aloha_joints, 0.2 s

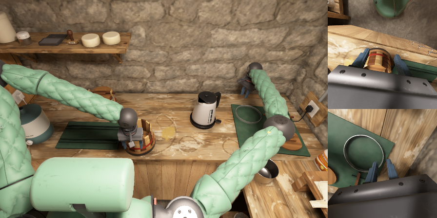R joints 108 59 -115 53 -77 88 -124, 868 -797 1043, -1 1 -100, 90 44 0, 25. L joints 131 22 -110 134 117 -63 96, 440 -49 1099, 0 0 -100, 5 100 0, 70. Torso joints 642. Base. Camera -91 -176 1873, 71 -4 -70, -5 -100 0
[2.295, 0.376, -1.928, 2.346, 2.045, -1.095, 1.682, 0.64, 1.883, 1.028, -2.003, 0.928, -1.344, 1.535, -2.159, 0.23, 0.642, 0.000, 0.000, 0.000]

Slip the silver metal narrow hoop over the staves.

[2.295, 0.377, -1.928, 2.346, 2.046, -1.096, 1.681, 0.64, 1.833, 1.034, -2.011, 0.945, -1.339, 1.470, -2.166, 0.23, 0.642, 0.000, 0.000, 0.000]
